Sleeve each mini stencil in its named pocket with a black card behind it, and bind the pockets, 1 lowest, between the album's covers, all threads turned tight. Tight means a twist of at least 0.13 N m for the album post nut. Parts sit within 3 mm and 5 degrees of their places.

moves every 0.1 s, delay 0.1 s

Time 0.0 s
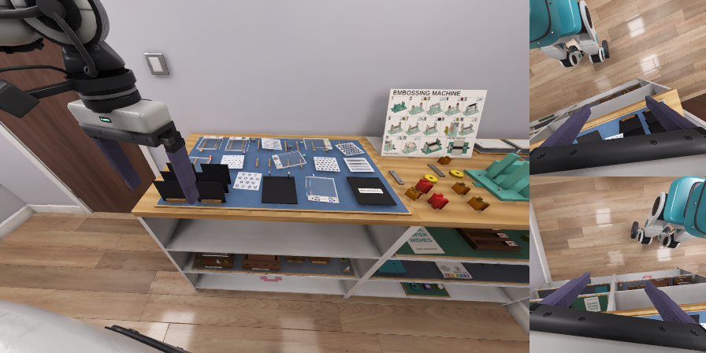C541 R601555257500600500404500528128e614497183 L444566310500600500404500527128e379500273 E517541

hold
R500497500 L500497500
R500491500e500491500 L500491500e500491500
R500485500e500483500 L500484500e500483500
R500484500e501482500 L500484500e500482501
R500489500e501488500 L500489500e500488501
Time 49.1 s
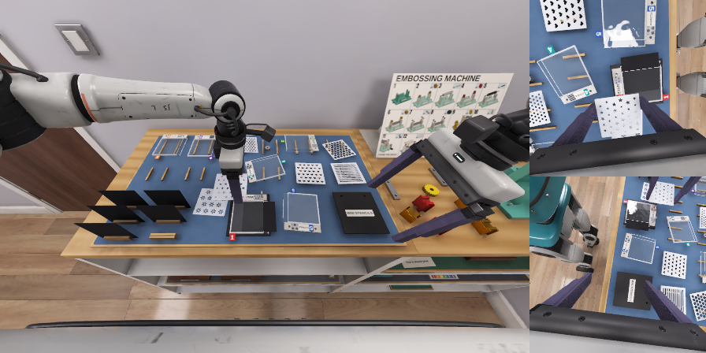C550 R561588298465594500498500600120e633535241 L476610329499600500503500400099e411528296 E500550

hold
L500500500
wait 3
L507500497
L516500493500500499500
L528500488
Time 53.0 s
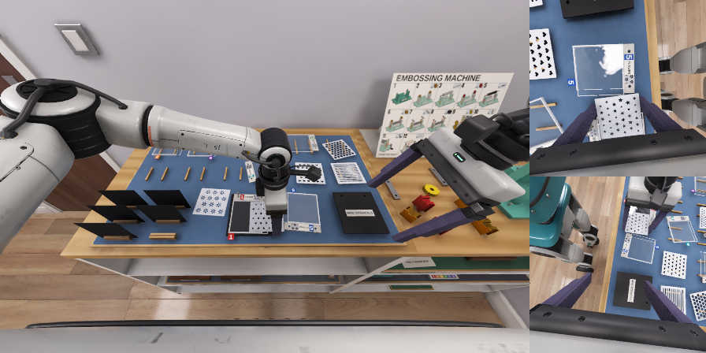C551 R561588298465594500499500600120e633535241 L504624312506600500503500400099e428535301 E500550

hold
L500500500500500500513
hold
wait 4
L501499500
L501497500
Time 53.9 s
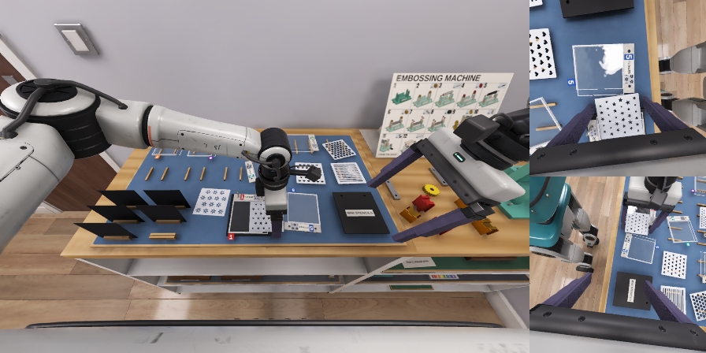C551 R561588298465594500499500600120e633535241 L504624312506600500503500400112e428535301 E500550

L505496500500501501500
L510495499500502502500
L515496499500502503500
L519498499500501503500
L518501499500501503500
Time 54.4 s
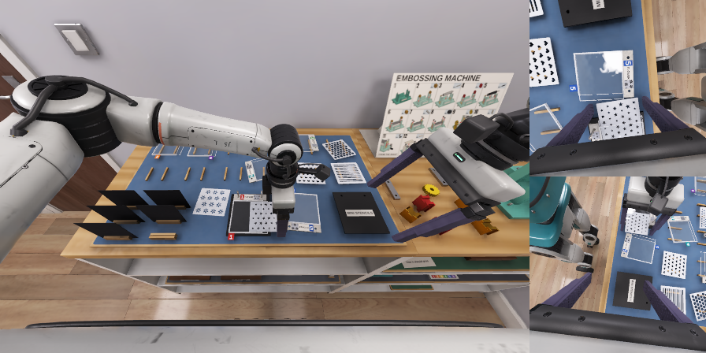C551 R561588298466594500499500600120e633535241 L508622311503600500501500400112e434534301 E500550

L514504500500501502500e520500499
L509505500500501501460
L505506500500500500460
L502506500500500500460
L500503501501500500465
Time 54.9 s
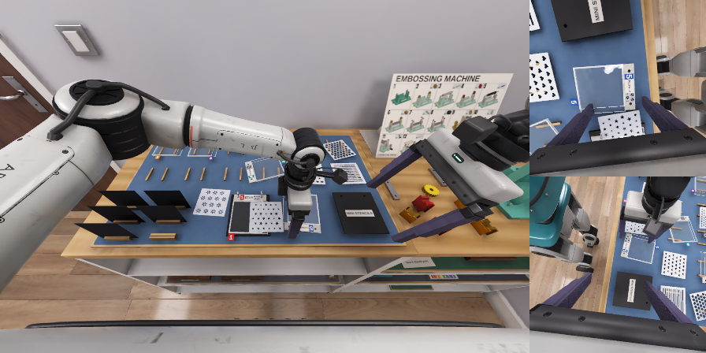C550 R561589298465594500498500600120e633535241 L515624311500600499500499400102e443535301 E500550

L500502498
hold
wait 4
L499501500
L498500500
L495498500
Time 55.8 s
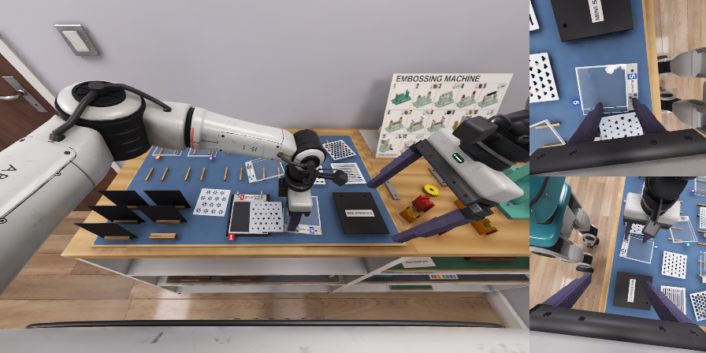C550 R561589298465594500499500600120e633535241 L515624311500600500500500400067e444535301 E500550

L492497501
L489498501
L488499500
L487500500
L487500500
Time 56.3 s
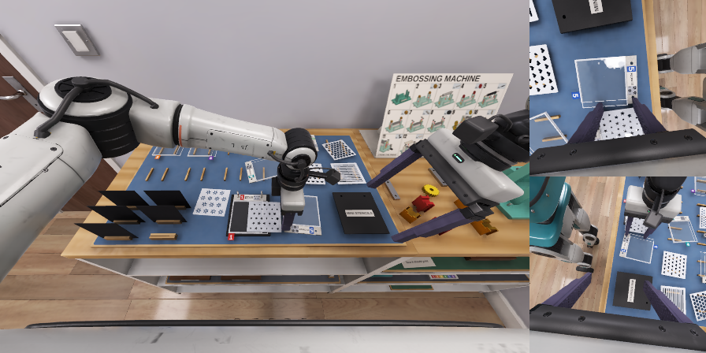C551 R561588298465594500499500600120e633535241 L510624311500600500500500400067e439534301 E500550

L487500500
L487500500
L488500500
L488500501
L489500501
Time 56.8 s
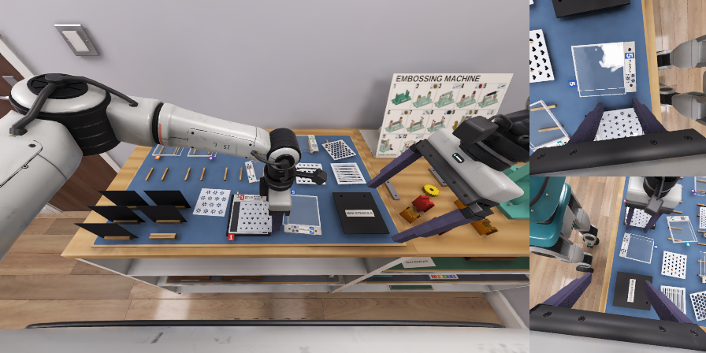C551 R561588298465594500499500600120e633535241 L503624311500600500500500400067e432533301 E500550

L491500500
L494500499
L496500500
hold
L499500500
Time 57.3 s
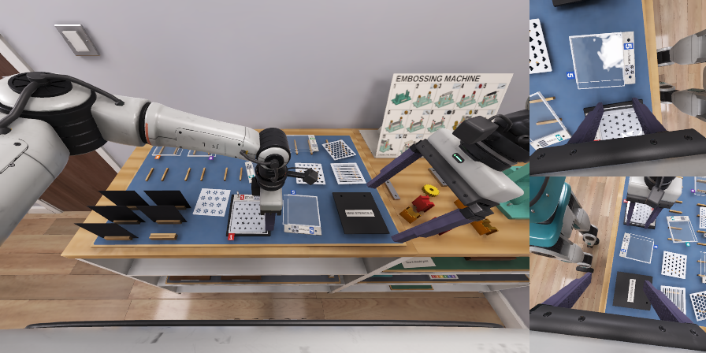C550 R561588298465594500499500600120e633535241 L499623311500600500500500400067e428533300 E500550

hold
hold
L501498500
L502494500
L502486500
L499479500
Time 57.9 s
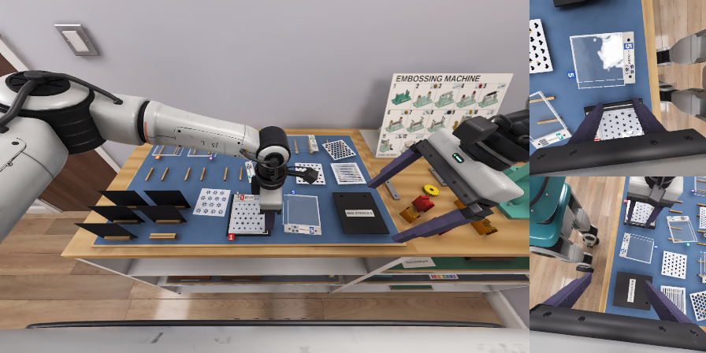C551 R561588298465594500499500600120e633535241 L499622311500600500500500400067e428532300 E500550

L490474500
L480474500499500500540
L470480501499500500540
L464486501500500500540
L470490500500500500540
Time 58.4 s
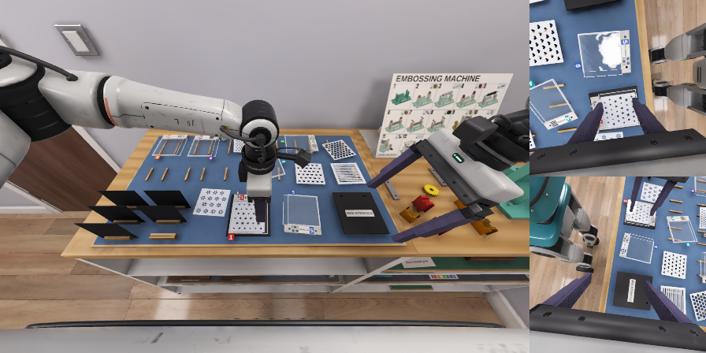C550 R561588298465594500498500600120e633535241 L491610311500600500500500400067e419525298 E500550

L480494500500500500539
L490498500
hold
hold
L500500501
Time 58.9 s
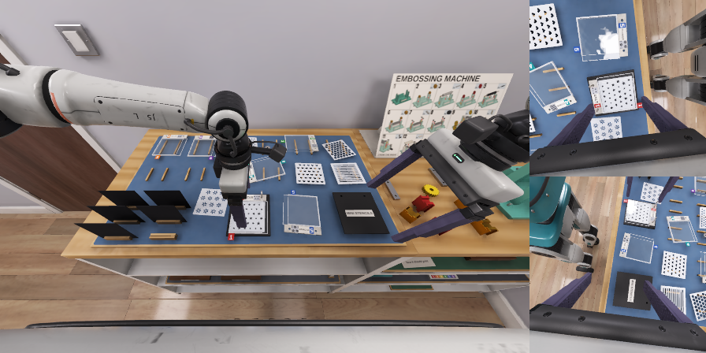C551 R561588298465594500499500600120e633535241 L481607311501600500500500400109e409524295 E500550

hold
L500500500
hold
hold
L495500505501497500516
L489500511502494500500
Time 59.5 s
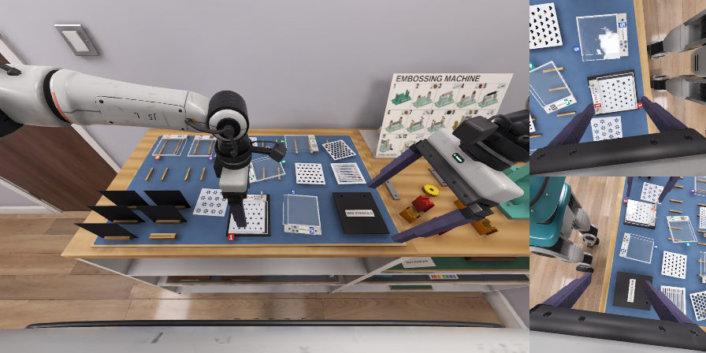C551 R561588298465594500499500600120e633535241 L481607311500600500500500400109e409524295 E500550

L481500520504490500500e488496494
L474500528506486500500e482496491
L470500532507484499500e479499490
L468500534507483498500e478500489
L467500534507482498500
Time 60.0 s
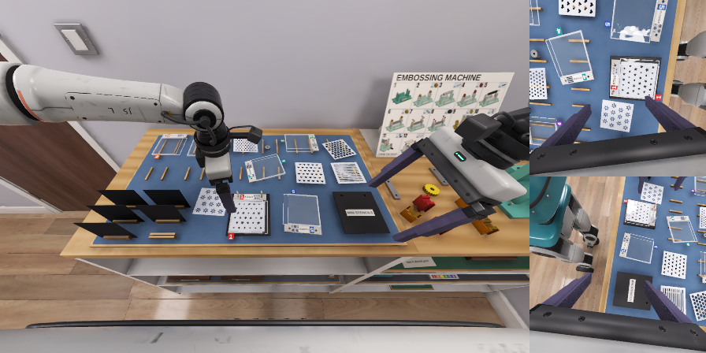C551 R561588298465594500499500600120e633535241 L468606325500600510524510403125e401522291 E500550

L468501533508482498500
L468500534508483497500
L468500534507483496500
L467500534507483496500
L468500534508484496500
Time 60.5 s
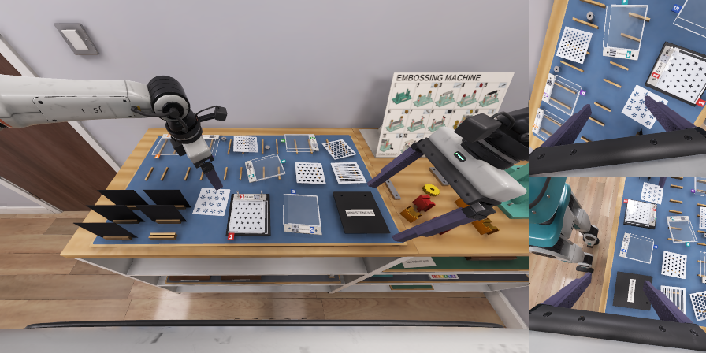C550 R561588298465594500499500600120e633535241 L450606344500597523556519419125e391524285 E500550

L468500534508484496500
L467500534508483495500
L468499534508483494500e492503494
L468499534508484494500
L468499534508484494500
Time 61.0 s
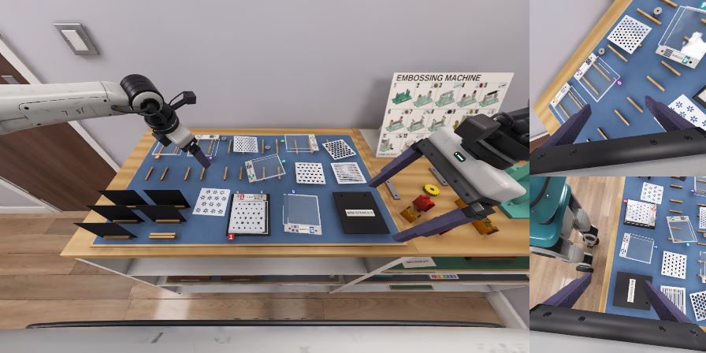C551 R561588298465594500499500600120e633535241 L431606362500593537580522444125e385527281 E500550

L468500533508484493500
L468499533508485492500
L468499534508485492500
L467499534507485492500
L468499533507485492500
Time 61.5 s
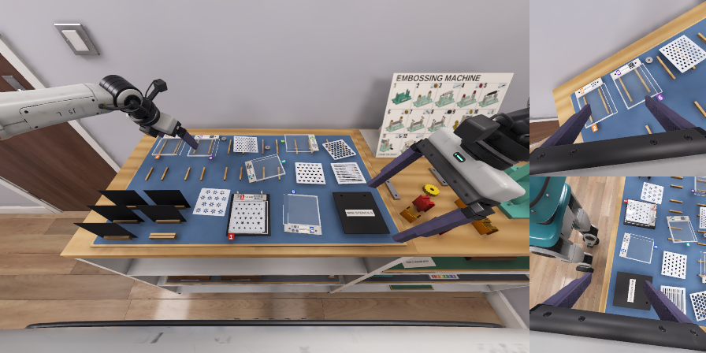C550 R561588298465594500499500600120e633535241 L415606379500587549594517471125e383532280 E500550

L469499533508485491500
L471501531508486491500
L475504526506489493500
L482506519505493495500
L491507511503496497500
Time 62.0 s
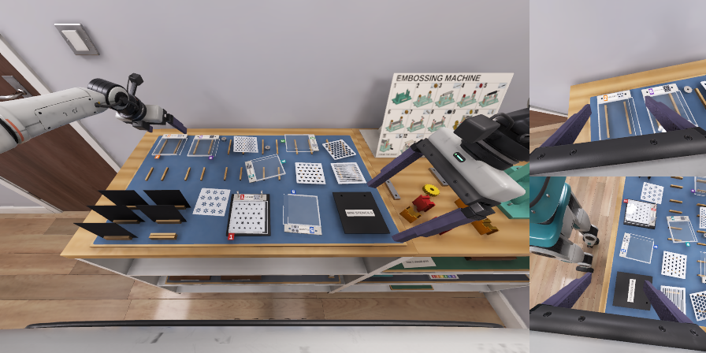C551 R561588298466594500499500600120e633535241 L397607397499580560600502499125e387538283 E500550

L497506504
L500504501
hold
hold
hold
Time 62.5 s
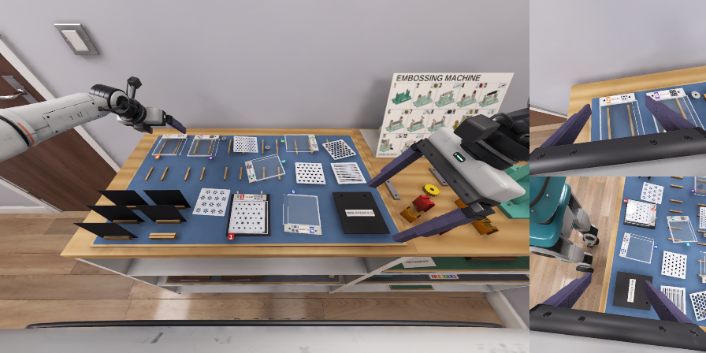C551 R561588298465594500499500600120e633535241 L396609399499579561600500501125e388541284 E500550

hold
L500505500
L500511499
L499518499501500500500
L499521500
L499521499
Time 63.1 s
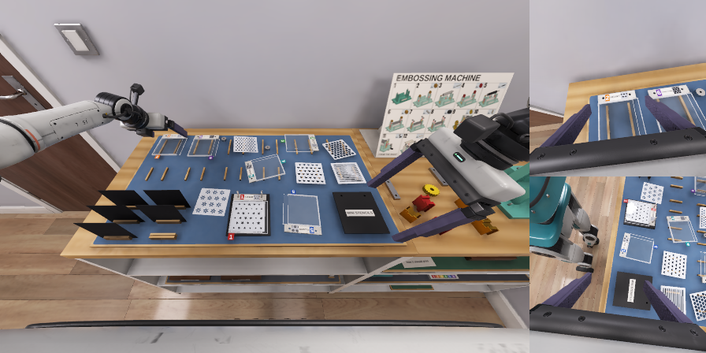C551 R561588298465594500499500600120e633535241 L395615398499579562600500501125e389543284 E500550

L500516500
L500510500
L501506500
hold
hold
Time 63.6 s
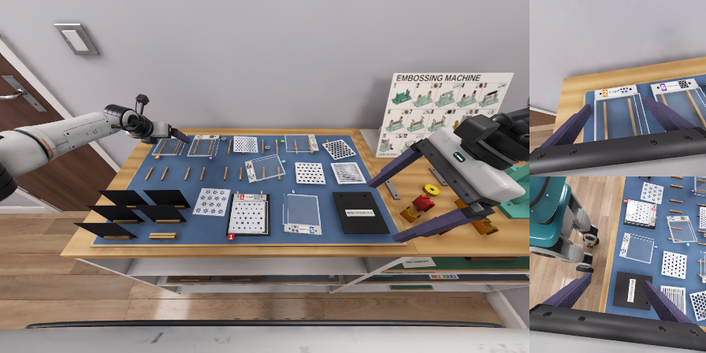C550 R561588298465594500499500600120e633535241 L395622398499579562600500501125e390547285 E500550

L500499500500499500483
hold
L500500500
hold
hold
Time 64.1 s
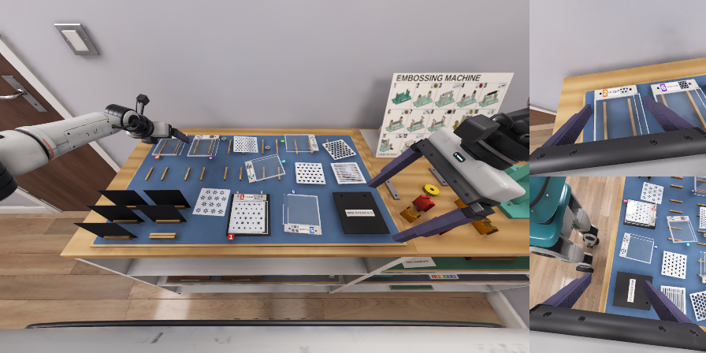C551 R561588298465594500499500600120e633535241 L395622398499579562600500502112e390547285 E500550

L500500500500500500496
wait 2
L500497500
L501494499
L505488494
L511483487e486482492
L520480479
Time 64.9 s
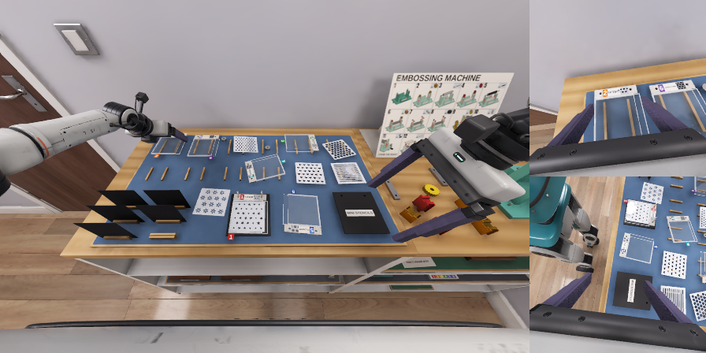C551 R561588298465594500499500600120e633535241 L396619397499579562600500502111e388545284 E500550

L529482471
L533483466
L534484465
L535484465
L535485464
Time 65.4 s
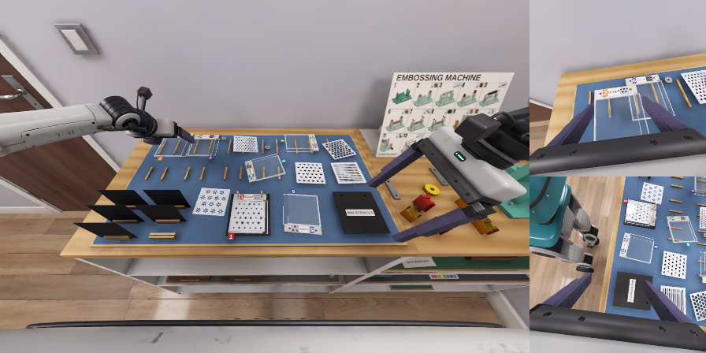C551 R561588298465594500499500600120e633535241 L410609384498578562600500502111e379535276 E500550

L536484464
L535484465e498491497
L535484465e502490501
L535485464e504491503
L536488464
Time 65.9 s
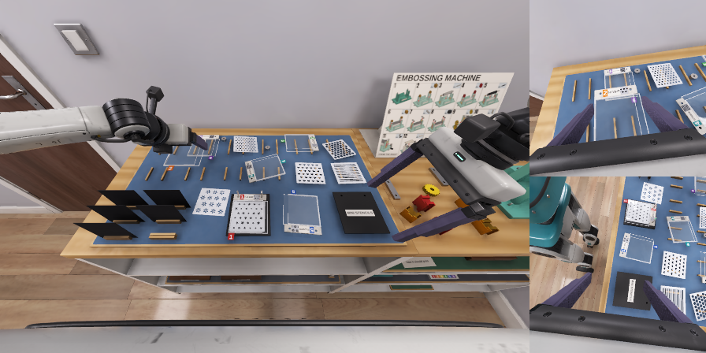C550 R561588298465594500498500600120e633535241 L431600362499578562600500502111e376530273 E500550

L536491464500500500500
L536497464
L536504464
L535512465e520502520
L533517466e525504522
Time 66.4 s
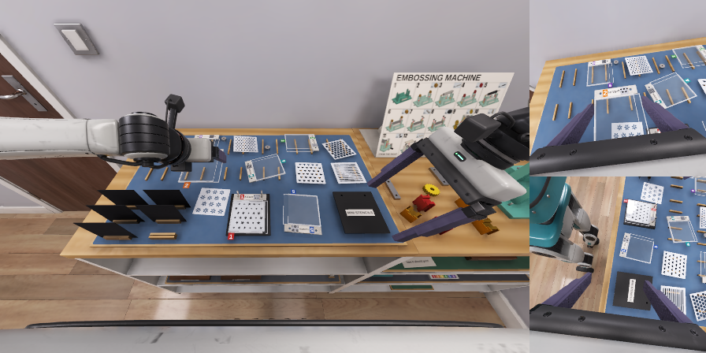C550 R561588298466594500499500600120e633535241 L451596342498578562600500503111e382529278 E500550

L531521468
L528522471
L521516479
L513510487
L506505493
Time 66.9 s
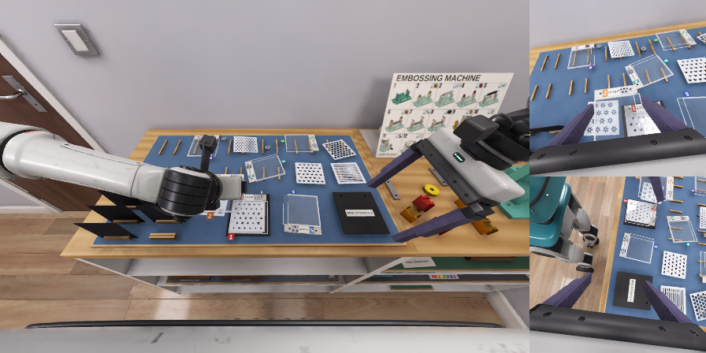C551 R561588298466594500498500600120e632535241 L467607326498578563600500503111e396535289 E500550

L502502497
L501501500
hold
L500500500
hold
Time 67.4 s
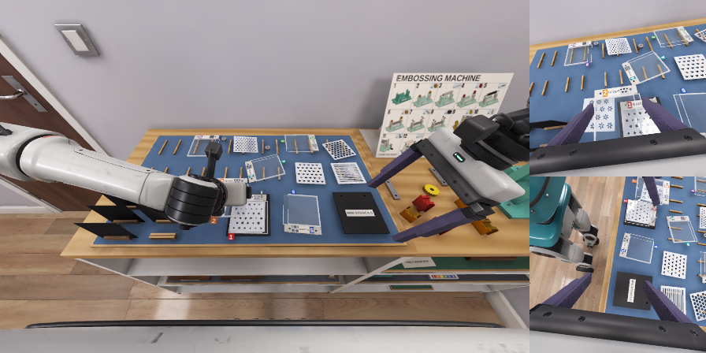C551 R561588298465594500499500600120e633535241 L469608324498578562600500502111e398536291 E500550

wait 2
L504501499
L509501497
L516502495
L522504493e526503512
Re499500501 L525505492
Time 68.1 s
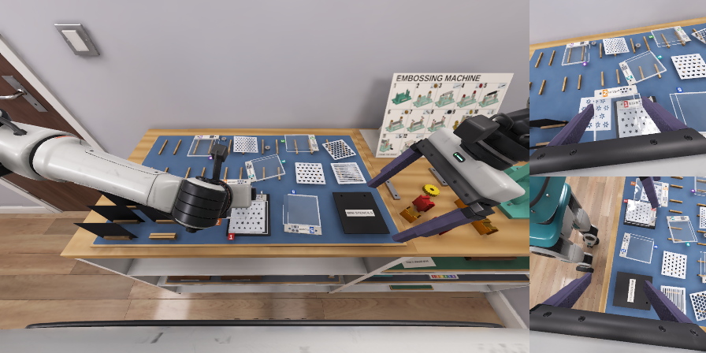C551 R561588298466594500499500600120e633535241 L473609323499578562600500502111e402537293 E500550

L524505492
R500500500500500500500 L519505493
R500501500 L513506495
L506505498
L501504500
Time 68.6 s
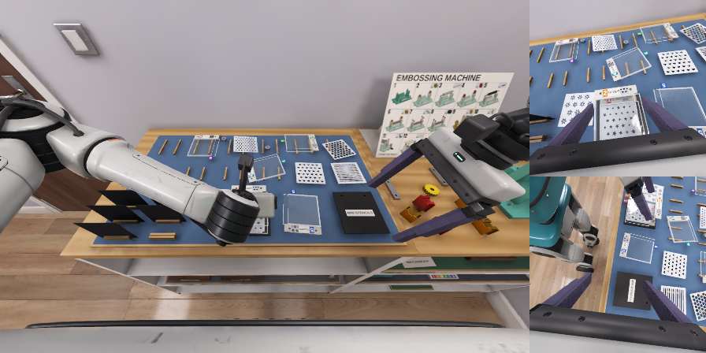C550 R561588298466594500499500600120e633534241 L484611320498578562600500502111e415540298 E500550

L500502500
L500501500
hold
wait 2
L500501500
L500502499
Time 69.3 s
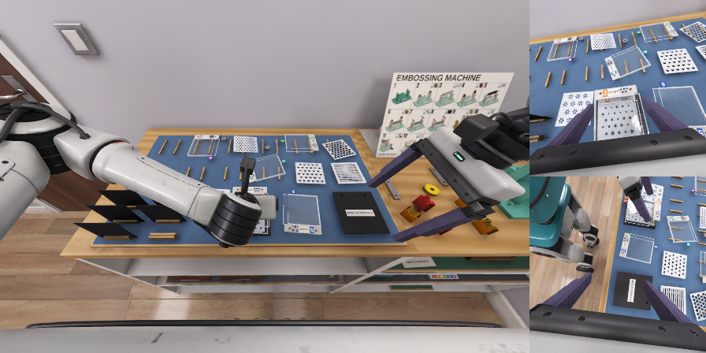C551 R561588298466594500499500600120e633534241 L484613320498578562600500502111e416541298 E500550

L499505499
L499508499499501500500
L499510499
L499512499
L500512500
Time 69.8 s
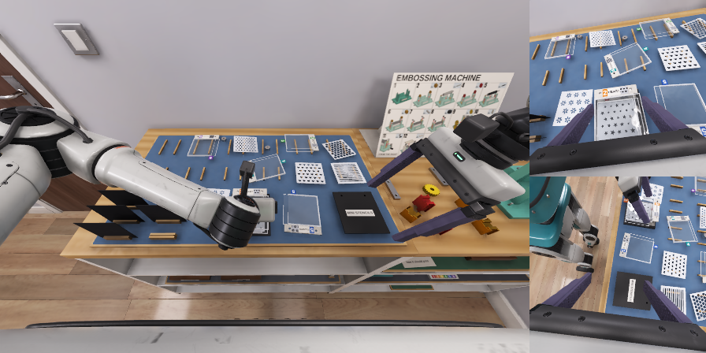C551 R561588298466594500499500600120e633534241 L484616319499579562600500502111e415543298 E500550

L501510500
L500506500
L500503500
L500502500
hold
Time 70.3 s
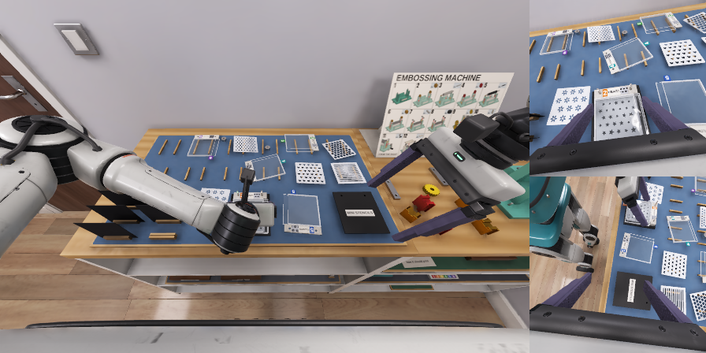C551 R561588298466594500499500600120e632534241 L484620319499579562600500502111e415546297 E500550

hold
L500501500500500500513
hold
hold
hold
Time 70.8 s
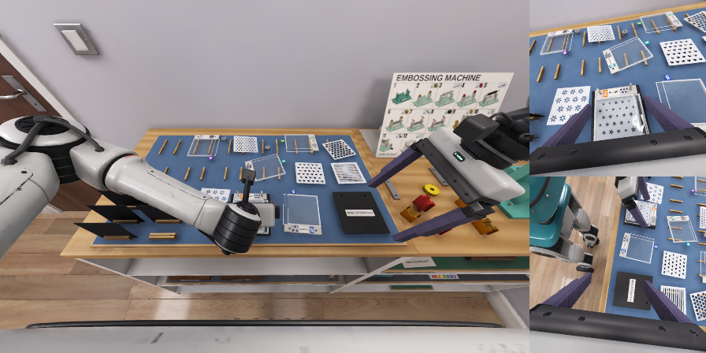C550 R561588298466594500499500600120e632534241 L484621319499579562600501502124e416546298 E500550

L500498500
L500495500
L499489500
L498481500
L493475499498500499500
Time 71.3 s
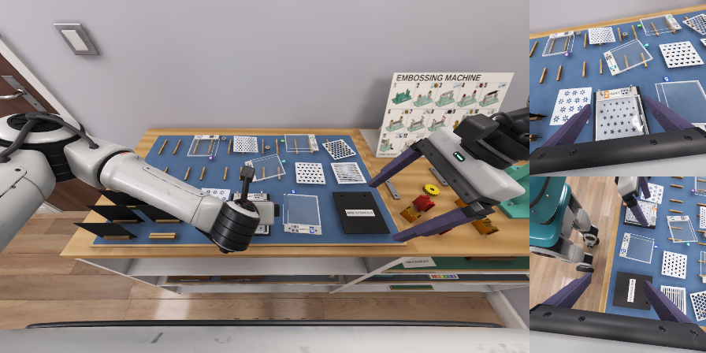C551 R561588298466594500499500600120e632534241 L484617319499579562600500502124e415545298 E500550

L483473497495500500500e477477494
L472475496491500500488
L463478495488500500500
L458480494487500500500
L456480493486500500500
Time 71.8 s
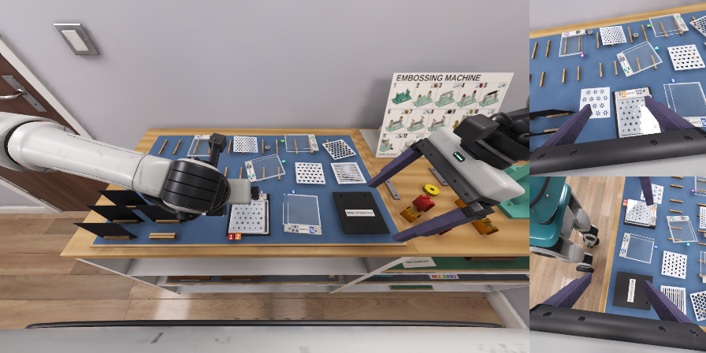C551 R561588298465594500499500600120e633534241 L470604317499587549600500501123e399534291 E500550

L455481492486500501500
L454484492486500501500e463489464
L453486492485500500500e467493463
L452488492485499500500e472498465
L453490492485500501500e479501471
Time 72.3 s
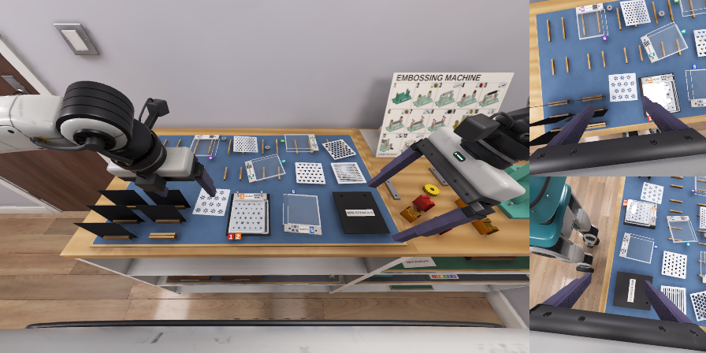C551 R561588298465594500499500600120e633534241 L444594312500597524600499501112e375528271 E500550

L453492492485500501500e484501475
L459495493487500501500e488500480
L469500494490500501500
L481504496494500501500
L491506499
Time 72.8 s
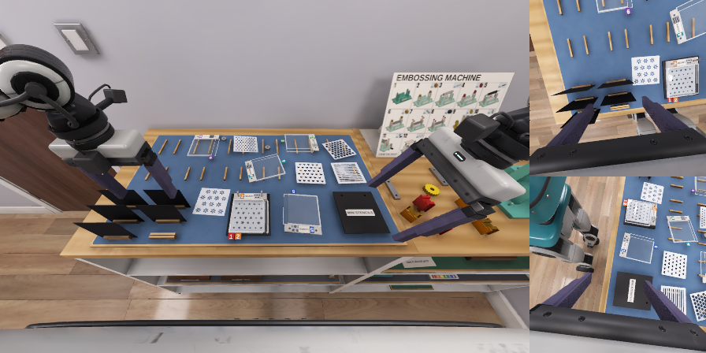C550 R561588298466594500499500600120e633534241 L423591308501600501600499501112e367528258 E500550

L497505500499500501500
L500503500
hold
hold
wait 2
L502504499
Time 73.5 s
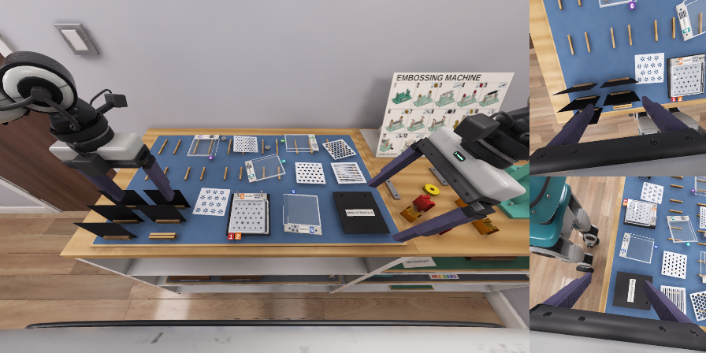C550 R561588298466594500499500600120e633534241 L422593308500600500600500501112e367529257 E500550

L504508497
L505513496
L505517496501500499500
L503517497
L501514498
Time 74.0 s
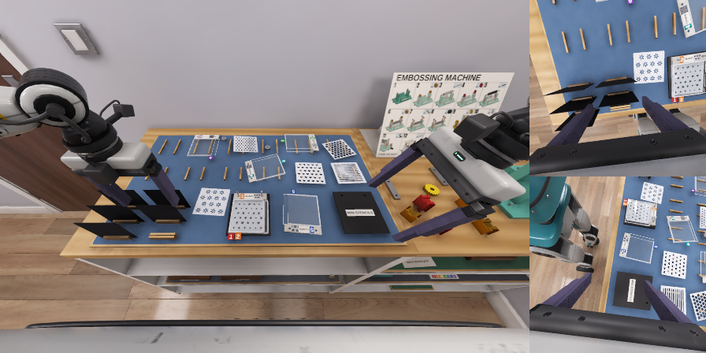C551 R561588298466594500499500600120e632534241 L424599306500600500600500501112e367531258 E500550

L501509499
L501505500
hold
hold
L500500500500500500484
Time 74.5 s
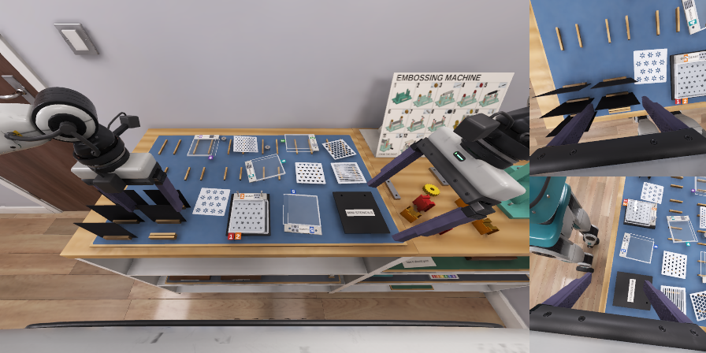C551 R561588298466594500499500600120e633534241 L424603306501600501600499501112e367532257 E500550

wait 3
L500500500500500500494
hold
hold
R493501500500500500494 L499497500
R484502500 L500493500
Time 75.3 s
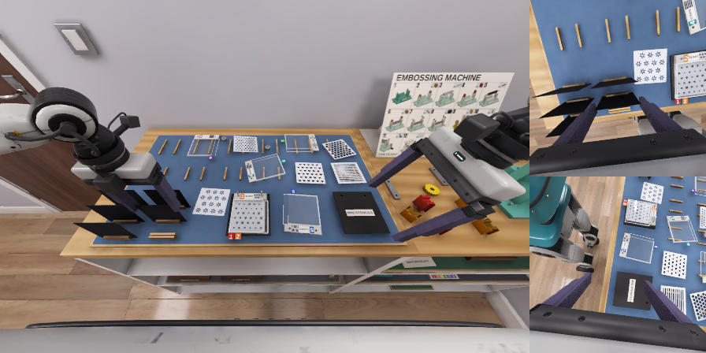C551 R561588298466594500499500600120e633534241 L424603306501600501600499501099e366532257 E500550

R473504499 L505488500
R463506499 L512484501
R457507500 L524485501
R455506500e485496537 L535489500499501499500
R455506500 L538493499500504497500
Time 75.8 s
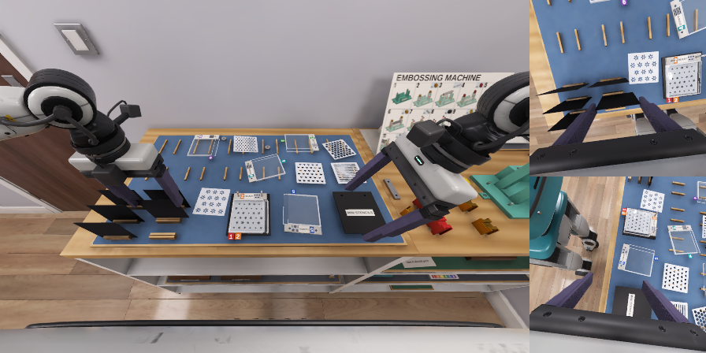C550 R545590297466594500499500600114e629534254 L430597306500600501600500501099e369530262 E500550

R454506499 L534496498500507494500
R454507499 L526498498501510491500
R456507500 L519499497501513489500
R463508500 L516499497502514488500e493503490
R471509499e479500522 L516499497503515488500
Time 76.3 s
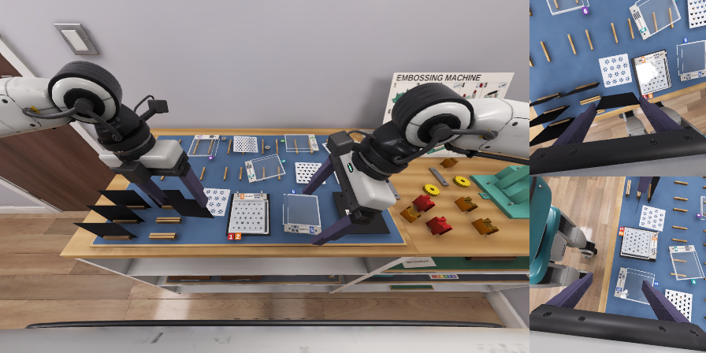C551 R522594297466594499498500600114e615534276 L446595306510599501599490489099e373530268 E500550

R483508499 L517499496504515489500
R493506500 L517500496504514489500
R498504500 L516500497504514488500
L516500497505514488500
L516501497506513489500
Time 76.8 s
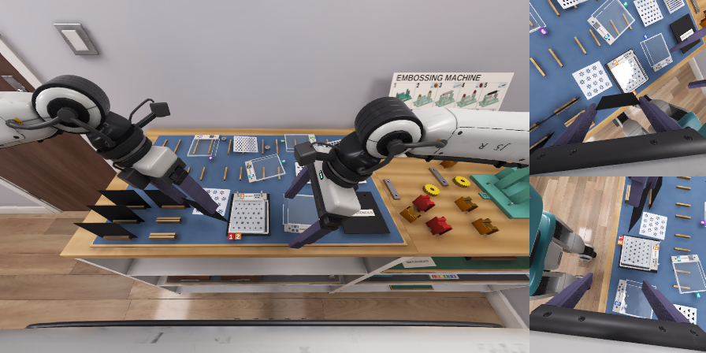C551 R511598297466594500499500600114e608534283 L456594304534594501585470458099e369533263 E500550

L516501497506513489500
L515502497506513488500
L515502497507513488500
L516502497508512488500
L516502496509511489500
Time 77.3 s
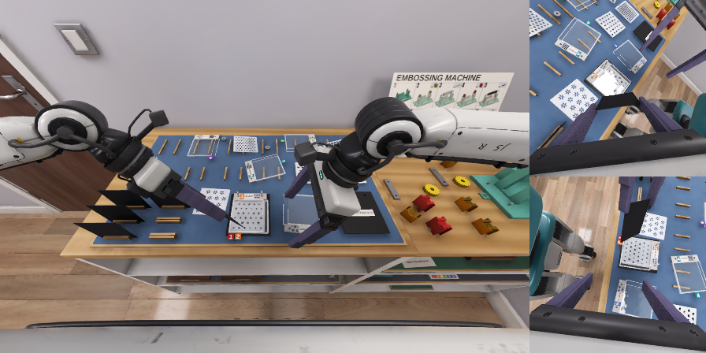C551 R511598297466594500499500600114e608534283 L464595302554584501564460434099e367538258 E500550

L515502496510511489500
L515501497510512488500
L515501497510511488500
L515502497510510489500
L515501496511510489500
